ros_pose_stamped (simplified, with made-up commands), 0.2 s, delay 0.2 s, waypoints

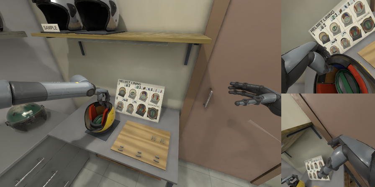R 477 -394 382, 46 86 -23, 89 -45 10, 96, tips 17 -13 122, 29 106 123, 6 107 125, -18 107 121. L 694 226 176, -1 -4 -100, -91 40 0, 25, tips 17 -26 124, 25 -68 125, 6 -68 125, -13 -41 65. Base. Camera 139 -2 615, 83 -2 -55, -2 -100 0
right_pose: {position: {x: 0.4769, y: -0.3936, z: 0.3819}, orientation: {x: -0.652, y: -0.438, z: -0.547, w: 0.289}}
right_gripper: {position: 0.0960}
right_thumb: {thumb_x: 0.0168, thumb_y: -0.0127, thumb_z: 0.1219}
right_index: {index_x: 0.0291, index_y: 0.1060, index_z: 0.1235}
right_middle: {middle_x: 0.0056, middle_y: 0.1070, middle_z: 0.1246}
right_ring: {ring_x: -0.0180, ring_y: 0.1068, ring_z: 0.1211}
left_pose: {position: {x: 0.6942, y: 0.2258, z: 0.1759}, orientation: {x: 0.546, y: -0.838, z: 0.013, w: 0.016}}
left_gripper: {position: 0.0255}
left_thumb: {thumb_x: 0.0166, thumb_y: -0.0259, thumb_z: 0.1239}
left_index: {index_x: 0.0254, index_y: -0.0677, index_z: 0.1247}
left_middle: {middle_x: 0.0056, middle_y: -0.0681, middle_z: 0.1247}
left_ring: {ring_x: -0.0132, ring_y: -0.0410, ring_z: 0.0649}
base: {forward: 0.0000, left: 0.0000, turn_left: 0.000}

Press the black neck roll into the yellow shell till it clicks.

right_pose: {position: {x: 0.4774, y: -0.3932, z: 0.3819}, orientation: {x: -0.652, y: -0.438, z: -0.547, w: 0.289}}
left_pose: {position: {x: 0.6981, y: 0.2237, z: 0.1899}, orientation: {x: 0.547, y: -0.836, z: 0.045, w: -0.025}}
left_gripper: {position: 0.0248}
left_thumb: {thumb_x: 0.0163, thumb_y: -0.0251, thumb_z: 0.1240}
left_index: {index_x: 0.0253, index_y: -0.0681, index_z: 0.1244}
left_middle: {middle_x: 0.0056, middle_y: -0.0675, middle_z: 0.1247}
left_ring: {ring_x: -0.0133, ring_y: -0.0404, ring_z: 0.0668}
